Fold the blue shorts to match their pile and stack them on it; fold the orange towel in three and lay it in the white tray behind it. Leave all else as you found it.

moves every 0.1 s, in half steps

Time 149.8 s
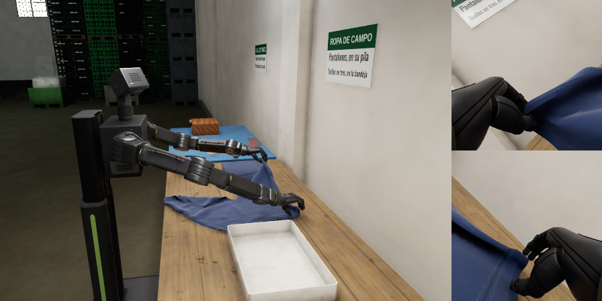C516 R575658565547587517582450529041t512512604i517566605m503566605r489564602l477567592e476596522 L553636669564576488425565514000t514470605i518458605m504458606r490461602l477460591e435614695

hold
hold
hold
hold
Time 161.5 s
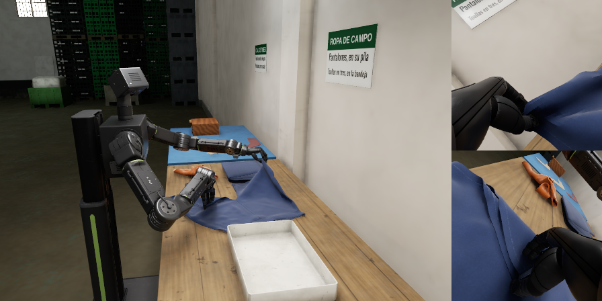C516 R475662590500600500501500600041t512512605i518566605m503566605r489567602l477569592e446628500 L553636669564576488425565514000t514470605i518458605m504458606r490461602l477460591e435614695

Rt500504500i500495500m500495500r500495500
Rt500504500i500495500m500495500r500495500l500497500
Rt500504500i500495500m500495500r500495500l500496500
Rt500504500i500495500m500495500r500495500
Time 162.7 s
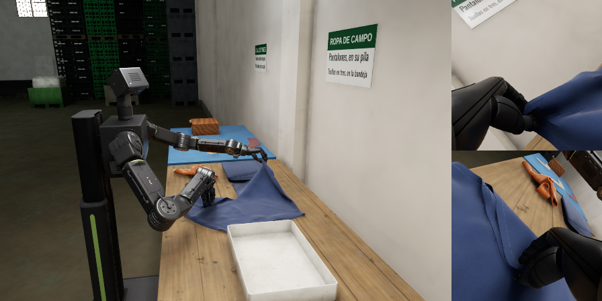C516 R475662590500600500501500600009t513527605i518548606m504549606r489550602l476553592e446628500 L553636669564576488425565514000t514470605i518458605m504458606r490461602l477460591e435614695

Rt500506500i500493500m500494500r501494500l501494500
Rt500507500i500493499m500494500r501494500l500494500
Rt500508499i500492497m500494499r500494499l500494500
Rt500506499i500496499m500493499r500494499l500494500
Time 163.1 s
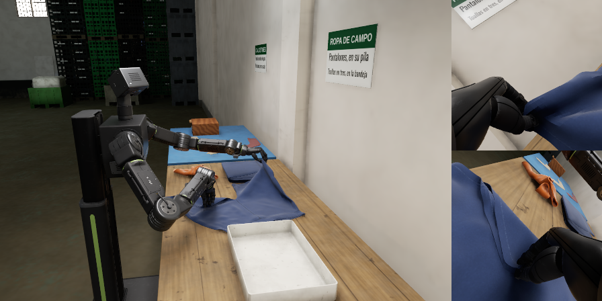C516 R475662590500600500501500600002t513528606i518544606m503543606r490543603l477546592e446628500 L553636669564576488425565514000t514470605i518458605m504458606r490461602l477460591e435614695

Rt501518494i499490496m500495497l500494499
Rt503530487i498484493m501492495
Rt504538479i497478489m501490493r500498500
Rt505537480
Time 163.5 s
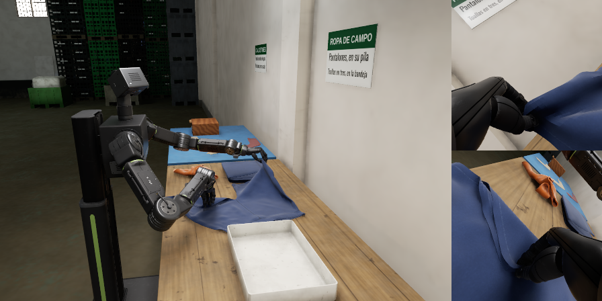C516 R475662590500600500501500600000t513530606i517543606m504543606r489539602l476540591e446628500 L553636669564576488425565514000t514470605i518458605m504458606r490461602l477460591e435614695

Rm500489494
hold
hold
hold
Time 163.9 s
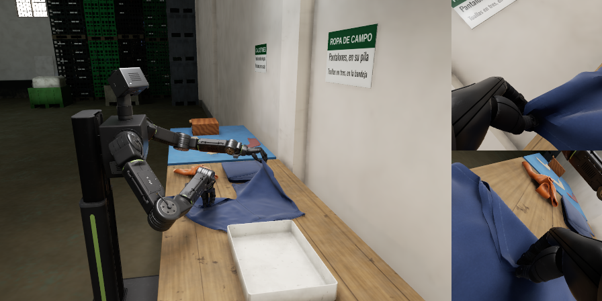C516 R475662590500600500501500600000t513530606i518543606m504543606r489539602l476540591e446628500 L553636669564576488425565514000t514470605i518458605m504458606r490461602l477460591e435614695

hold
R499490503503502501500
R500478509
R500468513506500499500
R500462518506500499500
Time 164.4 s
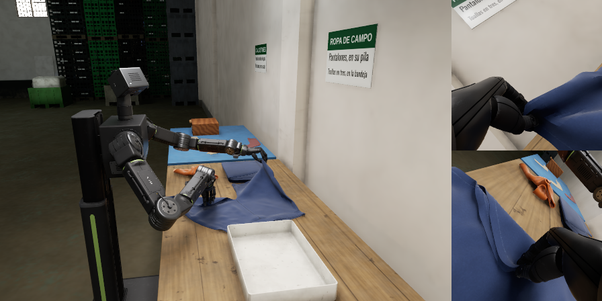C516 R476659591500600502501498600000t513531606i518543606m504543606r489538602l476540591e447628501 L553636668564576488425565514000t514470605i518458605m504458606r490461602l477460591e435614695

R501462522509500500500
R502462524509500500500
R503466528509500500500
R503470530509500500500
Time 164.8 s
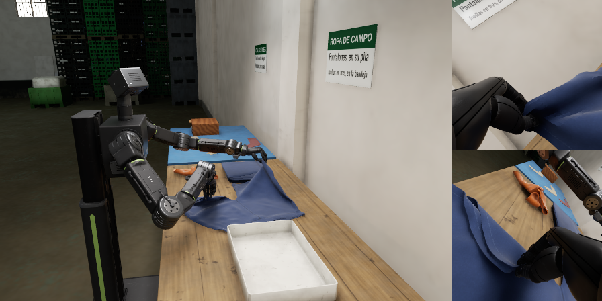C516 R476653595500600507501493600000t513531606i518543606m504543606r489538602l476540591e449628503 L553636669564576488425565514000t514470605i518458605m504458606r490461602l477460591e435614695

R501474536509500500500
R504476541507500501500
R505478547507500501500
R505480552507500501500
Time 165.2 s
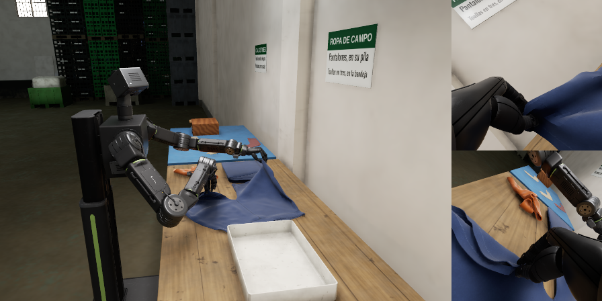C516 R477649602500599511501489599000t513531606i518543606m504543606r489538602l476540591e452629509 L553636669564576488425565514000t514470605i518458605m504458606r490461602l477460591e435614695

R504482554508500498500
R503484557508500498500
R503488557508500498500
R504494554509500500500
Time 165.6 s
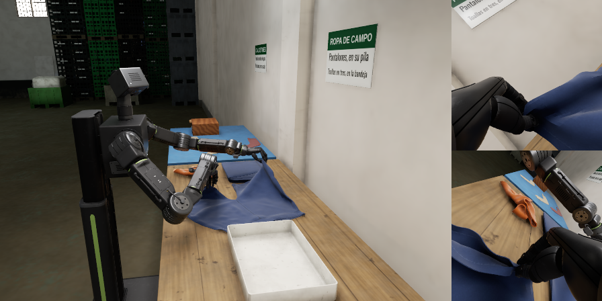C516 R478646612500599515501485599000t513531606i518543606m504543606r489538602l476540591e456630517 L553636669564576488425565514000t514470605i518458605m504458606r490461602l477460591e435614695

R506500554
R506506554504500500500
R507512551504500498500
R507518551504500498500
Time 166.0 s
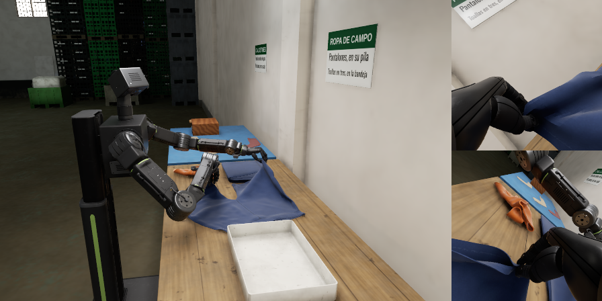C516 R479647621500598518501482598000t513531606i518543606m504543606r489538602l476540591e458632525 L553636669564576488425565514000t514470605i518458605m504458606r490461602l477460591e435614695

R507520546504500500500
R506522545504500500500
R506524540
R505524536
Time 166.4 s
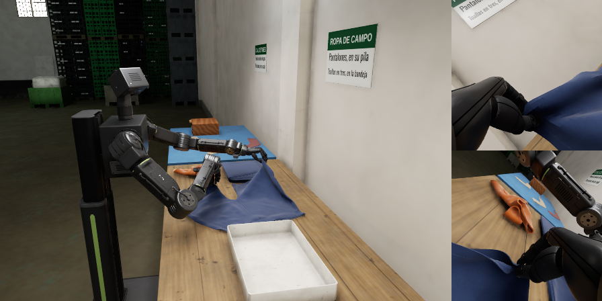C516 R481651630499598520501480598000t513531606i518543606m504543606r489538602l476540591e458633531 L553636669564576488425565514000t514470605i518458605m504458606r490461602l477460591e435614695

R503526530
R502526526
R501528522
R503526519
